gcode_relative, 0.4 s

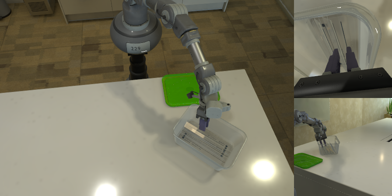R 746 242 70, 36 0 -93, -69 67 -27, 20. Camera 1149 -66 993, -53 6 -84, 12 99 0

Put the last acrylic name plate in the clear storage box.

G91 G1 X-2.2 Y2.3 Z16.2
